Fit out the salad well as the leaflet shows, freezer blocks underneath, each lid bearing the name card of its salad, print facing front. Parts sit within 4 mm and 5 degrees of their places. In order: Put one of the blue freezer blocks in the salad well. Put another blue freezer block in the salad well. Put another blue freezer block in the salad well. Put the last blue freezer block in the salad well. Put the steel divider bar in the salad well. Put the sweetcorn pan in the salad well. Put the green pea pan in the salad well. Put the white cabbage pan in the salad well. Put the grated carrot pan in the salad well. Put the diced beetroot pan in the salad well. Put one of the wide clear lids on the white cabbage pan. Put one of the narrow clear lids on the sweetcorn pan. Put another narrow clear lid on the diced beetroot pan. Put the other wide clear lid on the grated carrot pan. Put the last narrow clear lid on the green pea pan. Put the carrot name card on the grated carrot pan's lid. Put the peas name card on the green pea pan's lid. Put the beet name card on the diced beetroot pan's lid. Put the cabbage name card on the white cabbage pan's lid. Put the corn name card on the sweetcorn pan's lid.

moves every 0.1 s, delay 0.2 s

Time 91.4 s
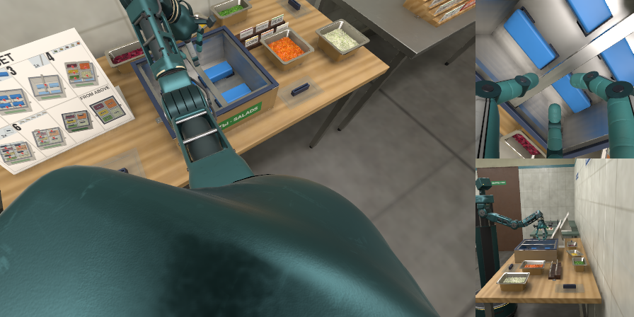C566 R462619399510599514445517418047t500468652i527516652m473516652e472590321

R483493512504482499500
R482493511503482499500
R483494509503483500500
R484494507503485500500
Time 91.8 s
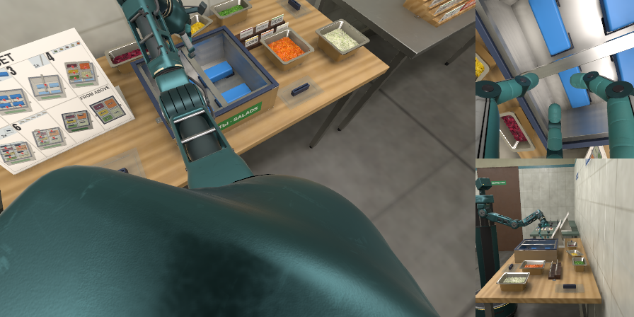C566 R455616404507598521468522408047t500468652i527516652m473516652e471589321

R488496504502488500500
R491497503502492500500
R496499501501496500500
hold
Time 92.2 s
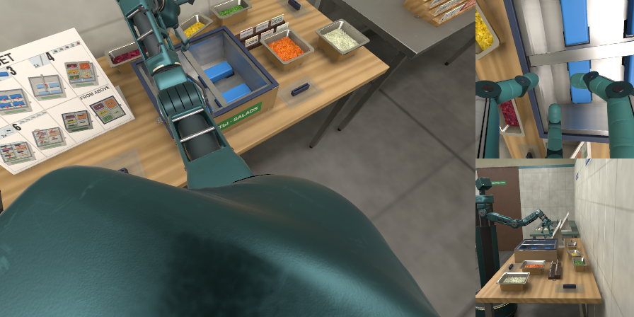C566 R448614407503597525488525404047t500468652i527516652m473516652e471588321

hold
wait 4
R500501500
hold
hold
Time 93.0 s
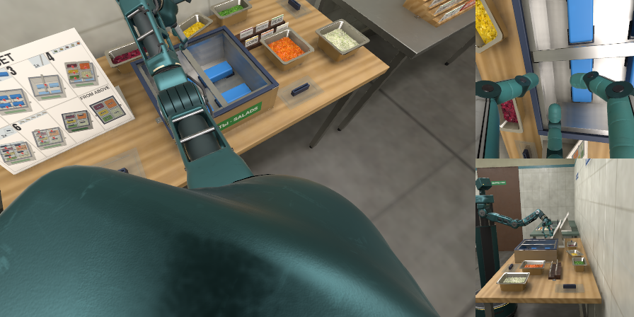C566 R447614407503597526492526404047t500468652i527516652m473516652e471588321

hold
B500500500
B504500497
B512500493
B522500490
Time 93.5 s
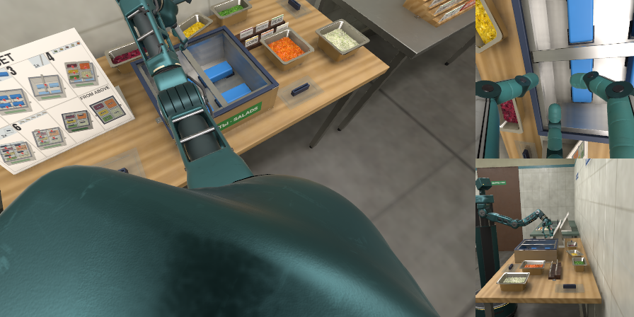C566 R447614407503597526492526404047t500468652i527516652m473516652e471589321

R503501503 B532500490
B541500488
B548500484
B555500479
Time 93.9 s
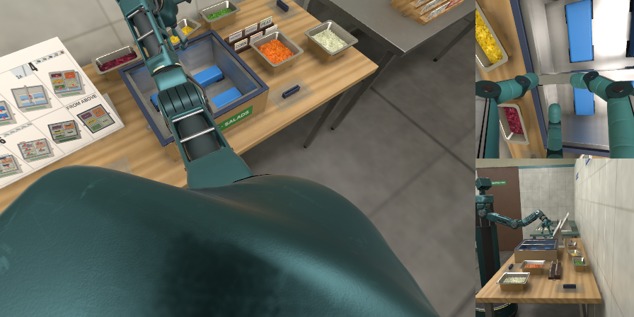C566 R447614408503596526492526404047t500468652i527516652m473516652e471589321

B561500474
R502500501 B566500470
B570499466
B573499463
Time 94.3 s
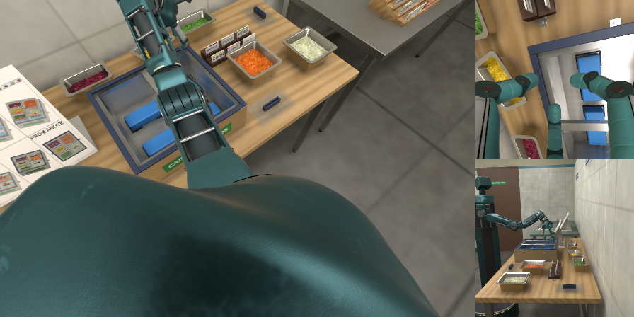C566 R448614408503597526492526404047t500468652i527516652m473516652e471589321

B574499462
R501500500 B574499462
B573499460
B571499460
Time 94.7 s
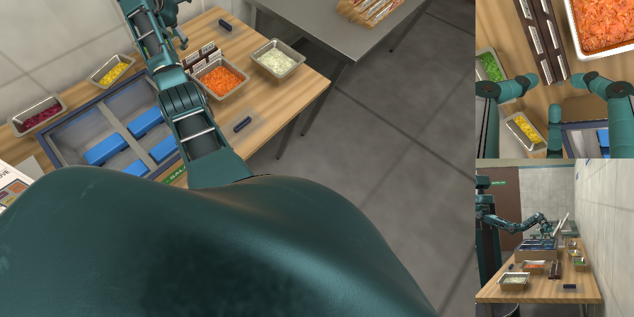C566 R448614408503597526492526404047t500468652i527516652m473516652e471588321

B567499462
B562499464
B557499467
B550499472
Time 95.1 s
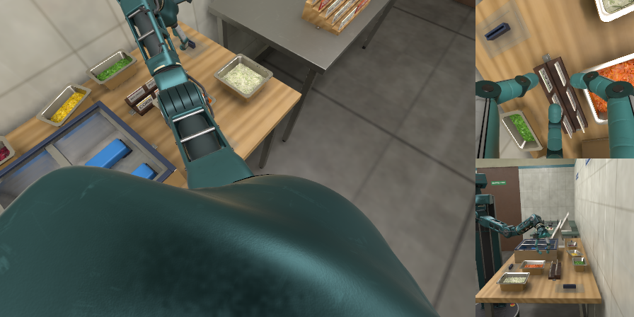C566 R448614408503597526492526404047t500468652i527516652m473516652e471588320

B542500476
R499499498 B534500482
B525500485
R498499498 B515500490
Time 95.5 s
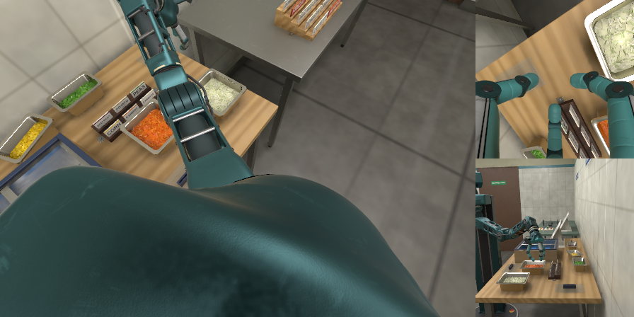C566 R448614407502597526492526404047t500468652i527516652m473516652e471588320

B506500496
R498498498 B503500505
B505500515
B510500526
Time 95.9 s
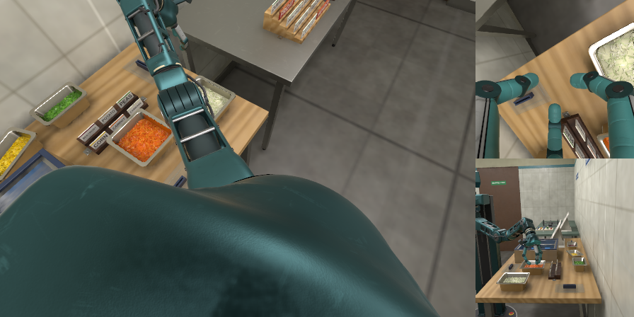C566 R447614407502597525492526404047t500468652i527516652m473516652e470588320

R500501501 B514501535
B518501543
R499501500 B522501551
B525502559
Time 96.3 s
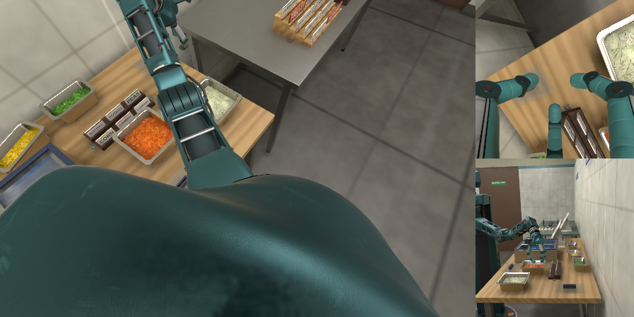C566 R447614408503597526492526404047t500468652i527516652m473516652e471588321

B528502566
B530502571
R499500501 B532502575
B534503581
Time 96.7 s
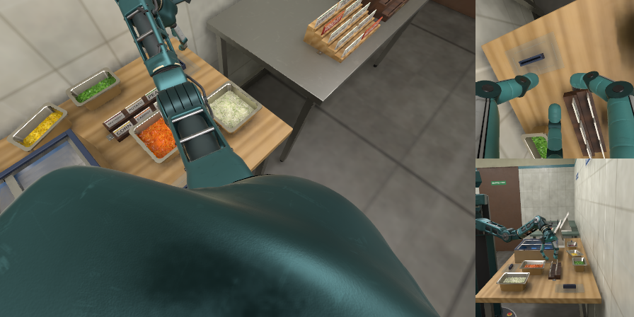C566 R447614407503597526492526404047t500468652i527516652m473516652e470588321

B535503585
B536503586
R500501500 B536503585
B536503585
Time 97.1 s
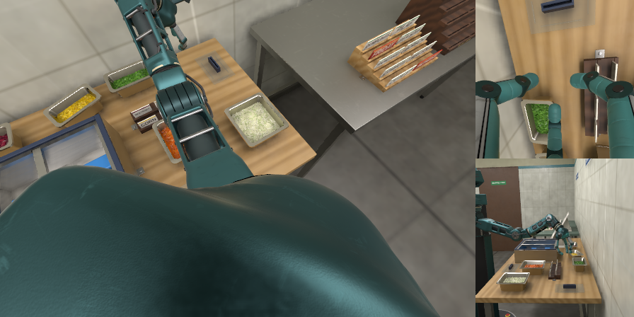C566 R447614408503597526492526404047t500468652i527516652m473516652e470588321

B535503585
B534503582
B533503577
B531503572
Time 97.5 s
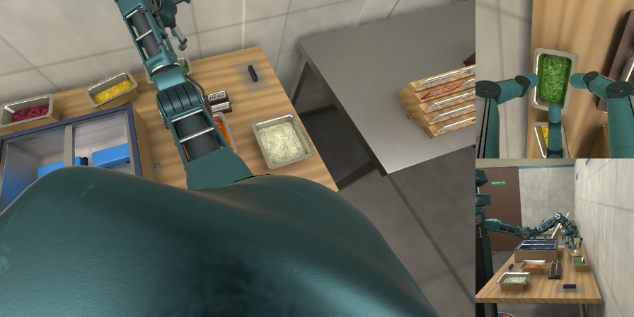C566 R447614407503597526492526404047t500468652i527516652m473516652e470588321

B528502565
B524502558
B521502551
R500499499 B518502545
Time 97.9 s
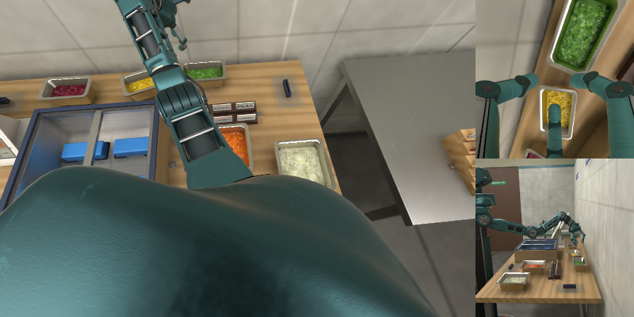C566 R447614407503597526492526404047t500468652i527516652m473516652e470588320

R501499500 B515501535
B511501525
R502500500 B507501516
R502499499
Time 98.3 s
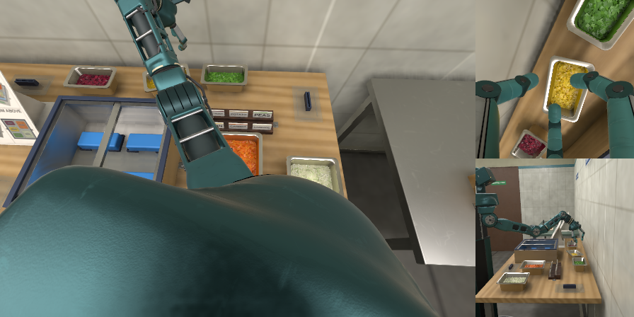C566 R447614407503597526492526404047t500468652i527516652m473516652e471588321

hold
hold
hold
hold
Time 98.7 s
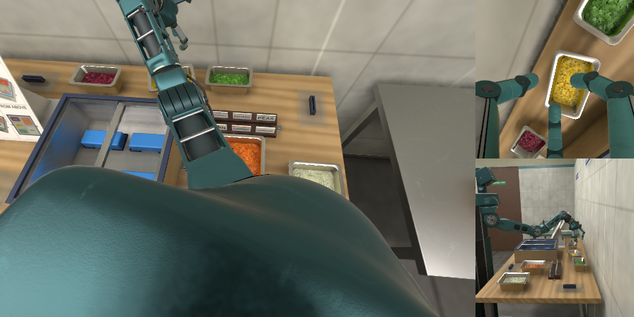C566 R447614407503597526492526404047t500468652i527516652m473516652e471588321

hold
hold
R500500500
hold
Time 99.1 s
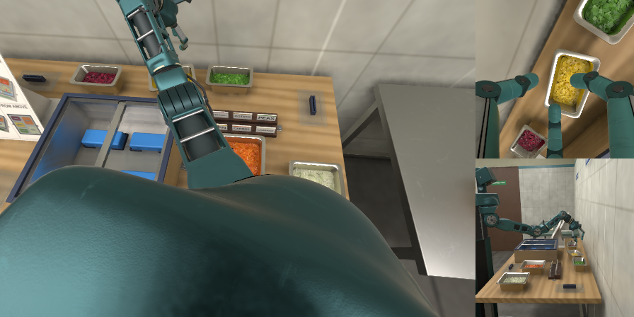C566 R447614407503597526492526404047t500468652i527516652m473516652e471589321

hold
R500501500t500499500i502501500m498501500 B500500500
R496505501501497500500t500493500i507504500m493504500
R492511502501493500500t500488500i511506500m489506500
R487518502502489500500t500484500i514508500m486508500
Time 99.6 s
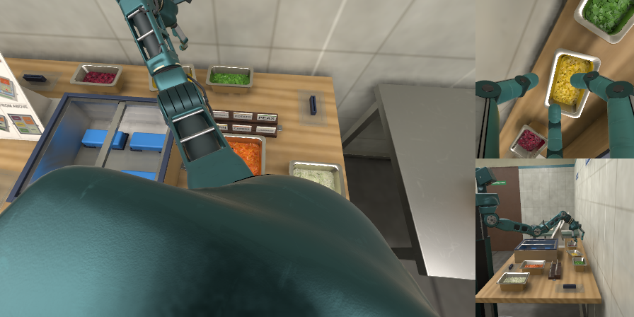C566 R447614408503597526492526404048t500467652i528516652m472516652e471588321

R484522503502487500500t500483500i516509500m484509500
R482524502502486501500t500482500i517510500m484510500
R482522502503486501500t500484500i515509500m485509500
R486518500502489501500
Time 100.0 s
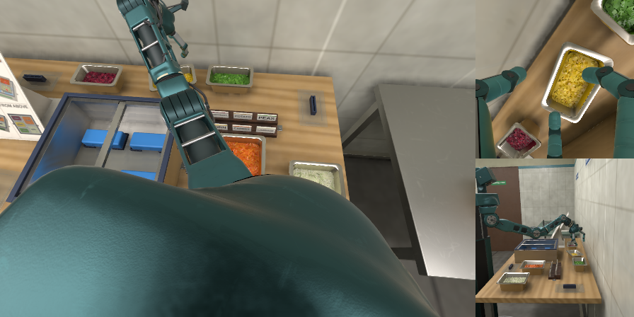C566 R442622409499596528507528404085t500448652i544525652m456525652e471592320

R491511500501493501500m495503500
R496505500501497501500
hold
hold
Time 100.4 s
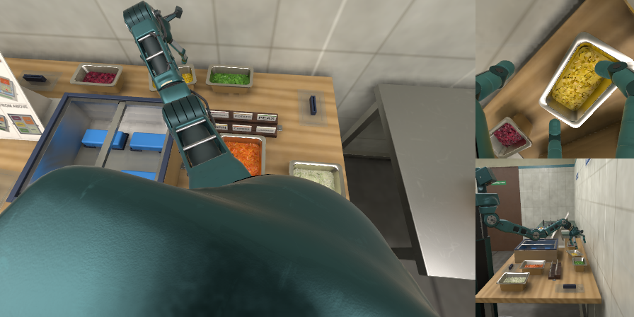C566 R436628409494595530520531407112t500435652i556532652m444532652e472595318

hold
R499510499500498500500
R498521499
R499532499500498500500
R499534500
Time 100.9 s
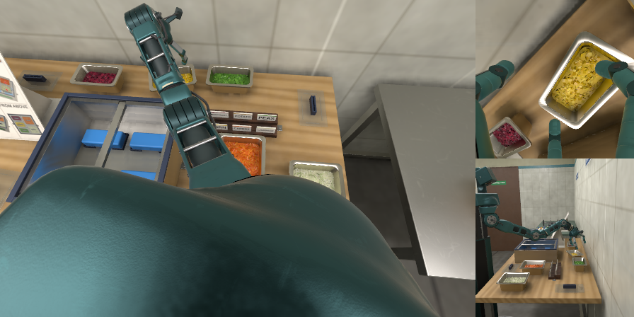C566 R436629409493595531521531407113t500435652i556532652m444532652e472596318

R500530499500499500500
R500519500
R500509500
hold
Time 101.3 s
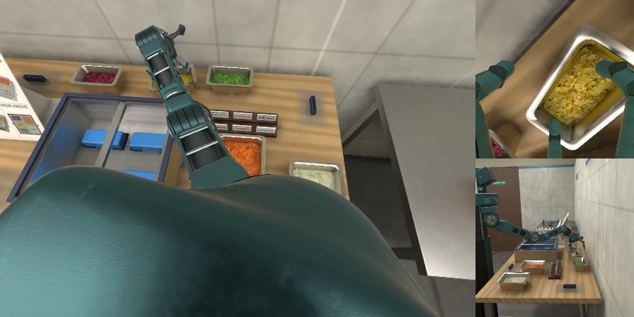C566 R436642409493595530522531408113t500435652i556532652m444532652e473600316

R500500500
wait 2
Rt500494500i505503500m495503500
Rt500489500i510506500m490506500
Rt500484500i514508500m486508500
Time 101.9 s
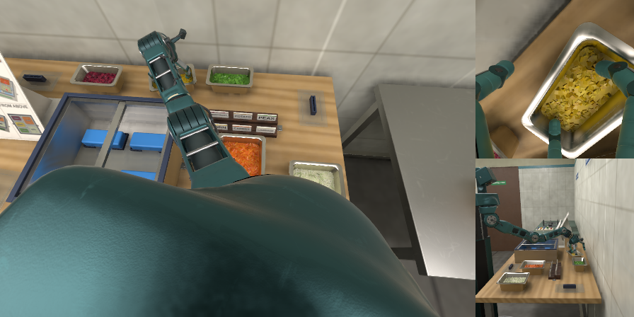C566 R436645409493595530523531408113t500435652i556532652m444532652e473600316

Rt500489501i513507500m487508500
Rt500495501i512507499m486508498
Rt500496500i514508497m484509496
R500502500i516509495m482510494
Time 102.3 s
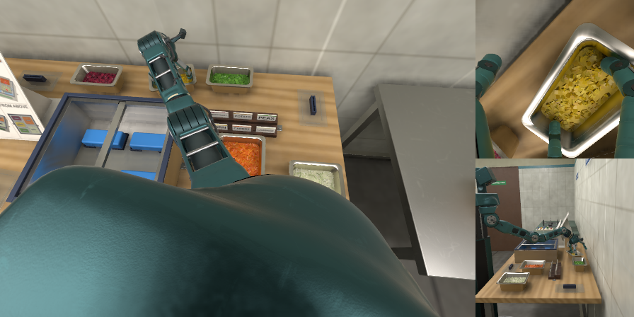C566 R436644409493595530523531408133t500419653i563536655m438536656e473600316

Ri518510493m480512492
Ri520511491m478513490
Ri522513490m476514489
Ri524514489m474515487
Ri526515488m472516486
Ri528516486m470517484
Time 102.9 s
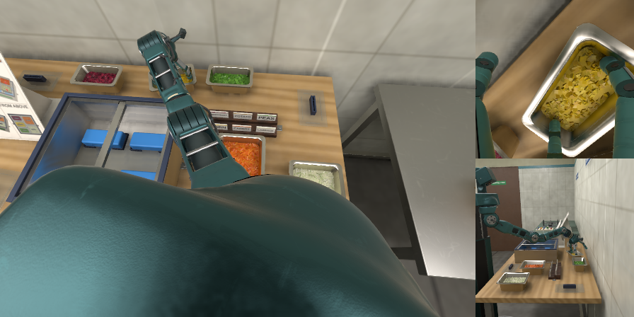C566 R436644409493595530523531408136t500416653i562536657m438536657e473600316

Ri529517484m468518482
R500501500i531518481m467519480
R500495500i533519480m465520479
R500486500i535520478m463521477
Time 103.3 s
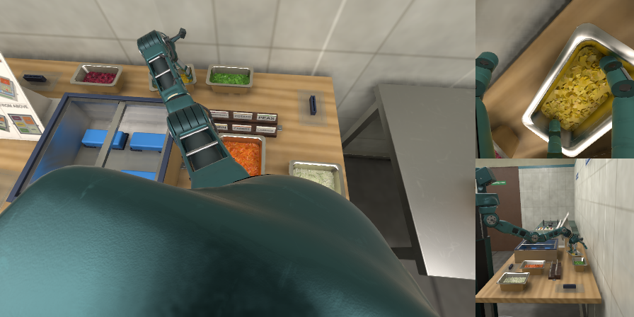C566 R436644409493595530523531408136t500416653i563536658m438536657e473600316

R500473500i537521477m462522476
R500464500i539522475m461523474
R498457498i541524474m459523473
R494453496i542524473m458524471
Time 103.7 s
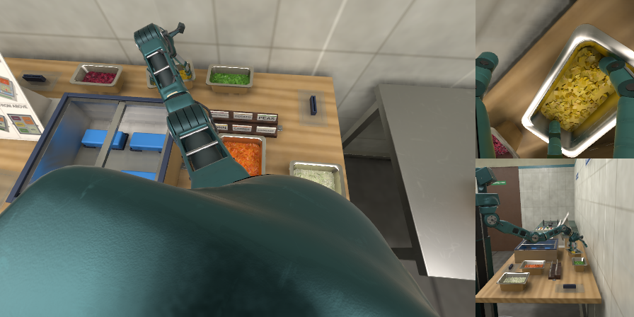C566 R436638408493595530523531408136t500416653i561535656m437537656e473600316

R485452490500502500500i543525472m457525471
R476455484499503500500i544525471m457525470
R468461477499504500500i545526470
R463468472500504500500
